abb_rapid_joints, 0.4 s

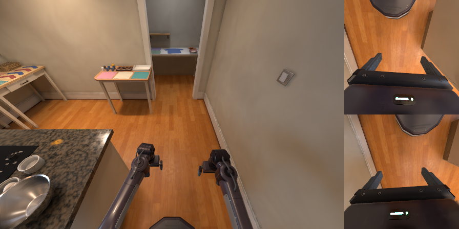R joints -13 0 0 108 -3 -95 3, 386 -218 877, 0 0 -100, 0 100 0, 110. L joints -2 1 -18 96 8 -94 9, 425 127 866, 0 0 -100, 0 100 0, 110. Torso joints 872. Base. Head 0 43. Camera 136 0 1588, 73 0 -68, 0 -100 0
T_ROB_R: MoveAbsJ [-12.5,-0.1,-0.5,107.5,-2.7,-95.0,3.1], vmax, fine, tool0;
T_ROB_R: g_MoveTo 110.0;
T_ROB_L: MoveAbsJ [-2.3,1.3,-17.7,96.3,8.3,-93.8,9.4], vmax, fine, tool0;
T_ROB_L: g_MoveTo 110.0;
Set_torso [871.8];
Set_base [0.0,0.0,0.0];
Set_head [0.0,43.1];

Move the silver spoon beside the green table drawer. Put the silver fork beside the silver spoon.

Set_base [91.2,-0.8,0.0];
Set_head [0.1,43.1];
